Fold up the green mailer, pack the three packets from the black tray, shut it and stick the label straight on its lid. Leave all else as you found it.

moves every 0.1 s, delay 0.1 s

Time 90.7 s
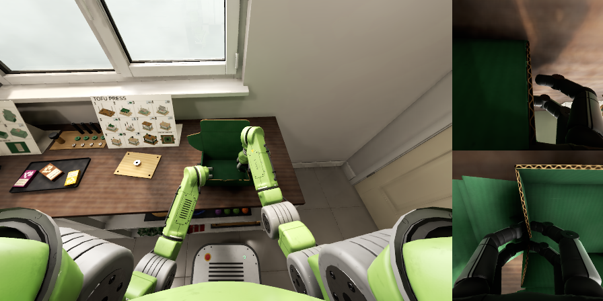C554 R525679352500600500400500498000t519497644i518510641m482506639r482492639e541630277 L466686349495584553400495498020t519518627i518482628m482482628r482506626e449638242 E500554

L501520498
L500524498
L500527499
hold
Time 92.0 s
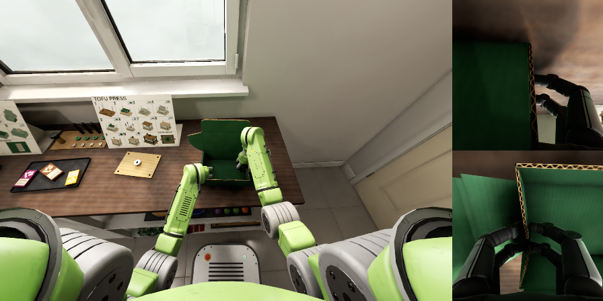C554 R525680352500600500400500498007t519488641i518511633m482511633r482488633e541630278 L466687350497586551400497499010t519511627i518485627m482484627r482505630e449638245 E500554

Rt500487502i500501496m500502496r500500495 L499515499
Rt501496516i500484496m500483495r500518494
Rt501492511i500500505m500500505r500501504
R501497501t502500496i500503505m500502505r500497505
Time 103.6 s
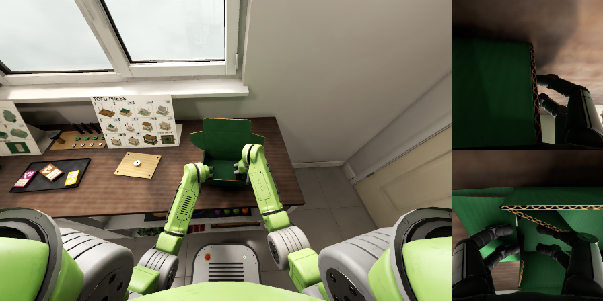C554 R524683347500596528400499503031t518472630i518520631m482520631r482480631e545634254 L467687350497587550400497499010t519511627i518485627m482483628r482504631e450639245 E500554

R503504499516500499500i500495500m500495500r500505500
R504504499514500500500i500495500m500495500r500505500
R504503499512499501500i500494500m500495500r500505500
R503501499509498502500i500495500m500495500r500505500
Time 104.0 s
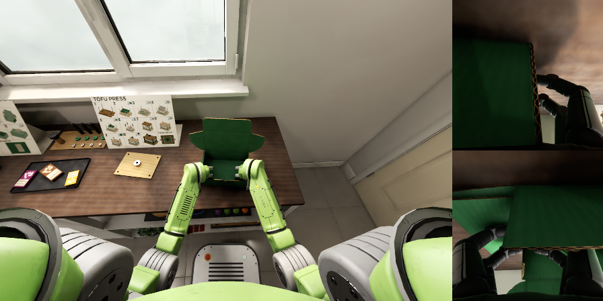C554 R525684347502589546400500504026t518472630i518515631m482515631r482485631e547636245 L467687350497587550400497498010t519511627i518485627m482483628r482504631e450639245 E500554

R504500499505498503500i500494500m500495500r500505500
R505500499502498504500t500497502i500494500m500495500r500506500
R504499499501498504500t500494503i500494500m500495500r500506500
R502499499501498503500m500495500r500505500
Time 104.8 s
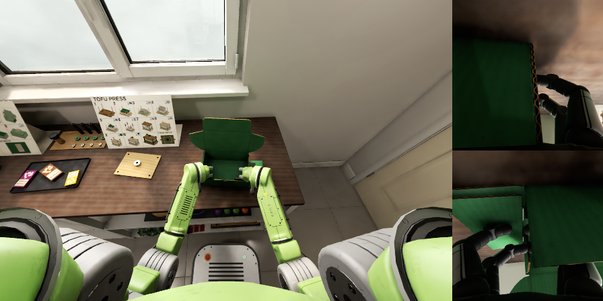C554 R527684347494585553400493499013t518472631i518501627m482507631r482493631e549637239 L467687350497587550400497498010t519511627i518485627m482483628r482504631e450639245 E500554

Rt500506498i500493495m500482486r500519485
Rt500505498i500495497m500480484r500521483
R498500499i500495497m500479483r500522482
Rt500505498
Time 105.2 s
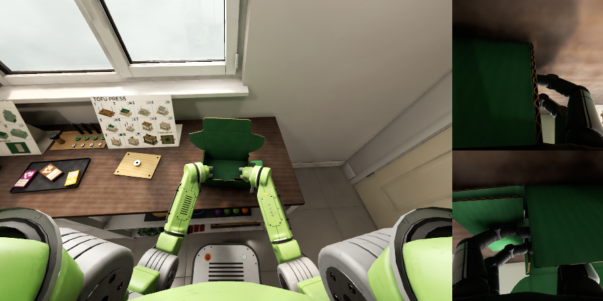C554 R527684347494585553400493500000t518479629i518492621m482507630r482493631e549637239 L467687350497587550400497499010t519511627i518485627m482483628r482504631e450639245 E500554

hold
R499500499500499500500
hold
hold
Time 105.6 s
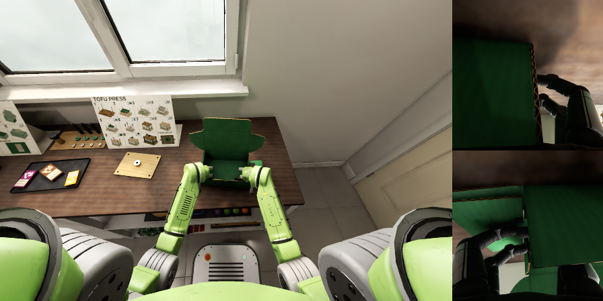C554 R527684347493585553400493499000t518479629i518492622m482507630r482493631e549637239 L467687350497587550400497498010t519511627i518485627m482483628r482504631e449639245 E500554

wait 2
R500501499t500503499i500497498m500482486r500519485
R500503499t500501500i500499500m500484488r500517487
R500506499t500499501i500501501m500485490r500515489
R500510499t500498501i500502502m500487491r500514491
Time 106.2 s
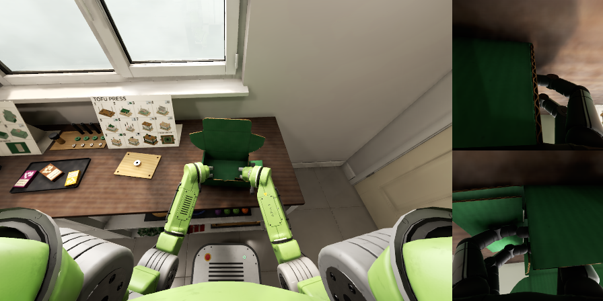C554 R527684347493585553400493499000t518479629i518493622m482507630r482493630e549637239 L467687350497587550400497498010t519511627i518485627m482483628r482504631e450639245 E500554

R500512500m500488492r500513492
R501514500t500498501i500502502
R501516500t500498501i500502501m500488493r500512493
R501518499m500488494r500511494
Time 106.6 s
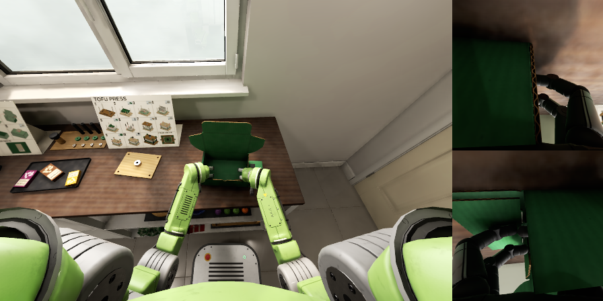C554 R527686348493584554400493499001t518478629i518495624m482508629r482493628e549638240 L467687351496587550400497498010t519511627i518485628m482483628r482504631e450640246 E500554

R500522499t500497502m500488495
R500524499r500510496
R500524498m500488495
hold
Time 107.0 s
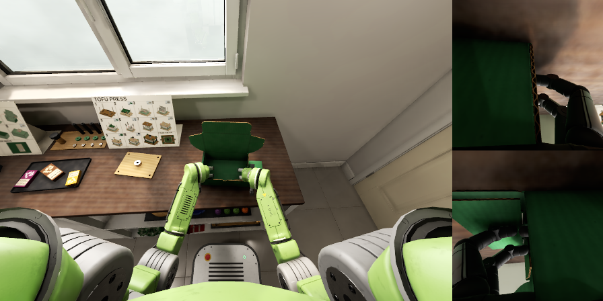C554 R527687349494584555400494499001t518478626i518496624m482509629r482493627e549638241 L467687351496587550400497498010t519511627i518485628m482483628r482504631e450640247 E500554

hold
Rt500496505i500501501
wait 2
R500524498m500490496r500509498
R500525498t500495506i500501501
R500526498 Li500504498
R500527498
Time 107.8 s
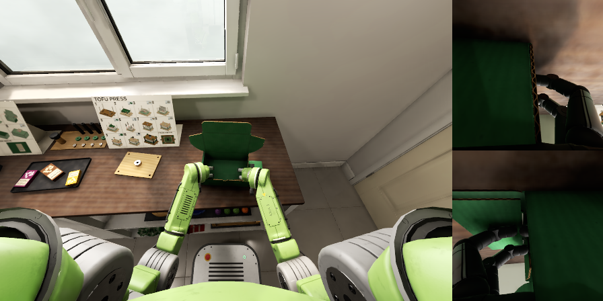C554 R527687349494584554400494498002t518478625i518497625m482508629r482493628e549638242 L467687351496587550400497498010t519511627i518485628m482483628r482504631e450640247 E500554

R500527497
R500528497
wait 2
R500527497
Rt500494508i500501500r500508497
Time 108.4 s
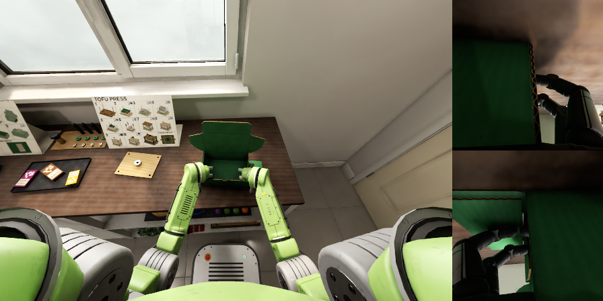C554 R527687350495584554400495498002t518479624i518497626m482508629r482493629e549638242 L467687351496587550400497498010t519511627i518485628m482483628r482504631e450640247 E500554

Rt500495507
R500524497t500497507i500503501m500493497r500507497
R500519497t500500507i500509503m500499500r500501500
R500515497t500504507i500515504m500505501r500494501
R499510497t500505506i500515504m500507502r500492502
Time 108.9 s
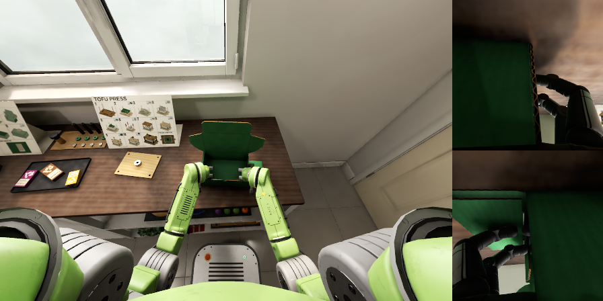C554 R527687349495585553400495499006t518480624i518502627m482509629r482492629e549638242 L467687351496587550400497498010t519511627i518485627m482483628r482504631e450640246 E500554

R498506497t500505507i500513503m500507502r500491502
R498502497t500504507i500509502m500504501r500495501
R498498498t500503506i500507501r500499500
R499495499t500502505
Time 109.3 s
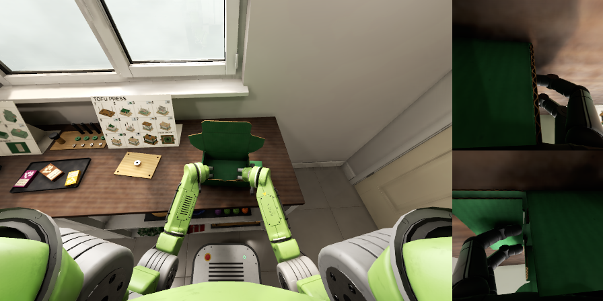C554 R527686347494585552400494499016t518485630i518517631m482515631r482484631e549638240 L467687350496587550400497498010t519511627i518485627m482483628r482504631e450639245 E500554

R500495500i500502500
R500496500t500500501i500499500
Rt500499500
R500500499t500498499i500498500
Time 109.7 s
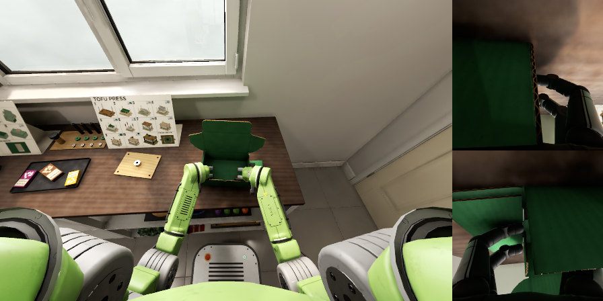C554 R527684347493585553400493499016t518487634i518519631m482516631r482485630e549637239 L467687350497587550400497498010t519511627i518485627m482483628r482504631e450639245 E500554

Rt500498499i500497500
Rt500498499
Rt500498498i500497499
Rt500505499i500495500m500495500r500505500
Rt500505499i500494500
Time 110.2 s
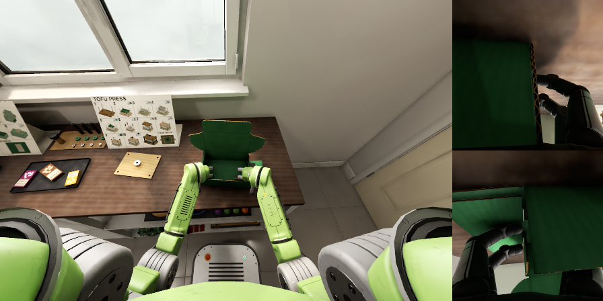C554 R527684347493585553400493499015t518485632i518516631m482516631r482485630e549637239 L467687350497587550400497498010t519511627i518485627m482483628r482504631e450639245 E500554

Ri500495500m500495500r500505500
Rt500503500i500494500m500495500r500505500
Rt500503500i500494500m500495500r500505500
Rt500503500i500495500m500495500r500505500
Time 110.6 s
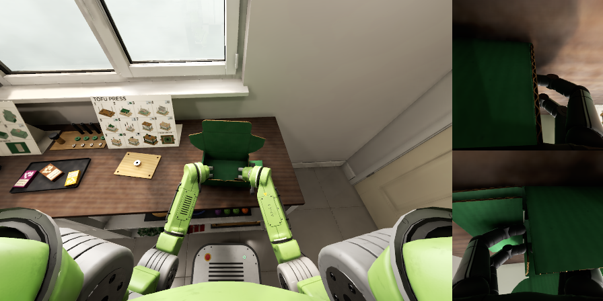C554 R527684347493585553400493499004t518491631i518510631m482510631r482490631e549637239 L467687350497587550400497498010t519511627i518485627m482483628r482504631e450639245 E500554

Rt500504500i500496500m500499500r500500499
R500500499t500501498i500496497m500496497r500504497
Rt500506495i500488492m500488492r500512492
Rt500510491i500481485m500481486r500520486
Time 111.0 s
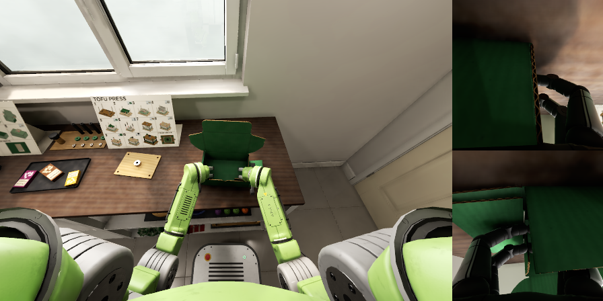C554 R527684347493585553400493499000t518493631i518507632m482508631r482492631e549637239 L467687350497587550400497498010t519511627i518485627m482483628r482504631e450639245 E500554

Rt500512491i500480484m500479484r500522484
Ri500481486
hold
R499499499
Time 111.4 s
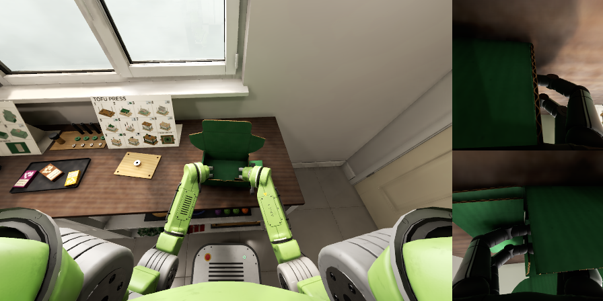C554 R527685347494585553400493499000t518494629i518504629m482507630r482492630e549637239 L467687350497587550400497499010t519511627i518485627m482483628r482504631e450639245 E500554

hold
hold
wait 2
R500500500501502496500
R500502500500504492500t500509494i500484488m500482487r500519487
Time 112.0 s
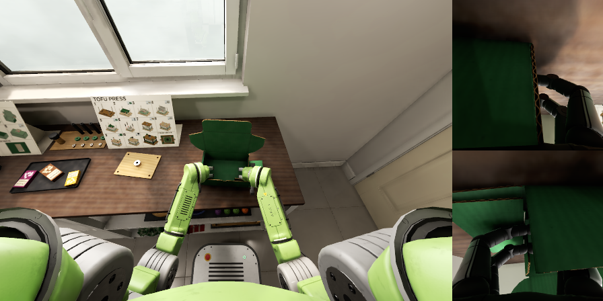C554 R527684347494585553400493500000t518494629i518504629m482507630r482492630e549637240 L467687350497587550400497499010t519511627i518485627m482483628r482504631e450639245 E500554

R499505500500503494500t500508495i500486490m500484489r500517489
R500509500t500507495i500487491m500485490r500516490
R500512500500500499500t500506496i500488492m500486491r500515491
R501514499t500506497i500489493m500487492r500514492
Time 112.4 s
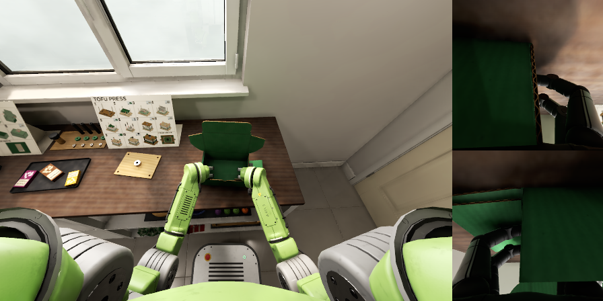C554 R527685348502584553400500504000t518494629i518504629m482507630r482492630e549638241 L467687350497587550400497498010t519511627i518485627m482483628r482504631e450639245 E500554

R501518499i500490493m500488493r500513493
R501520499t500505497m500488494
R501521498i500490494
R501524498m500489495r500512494
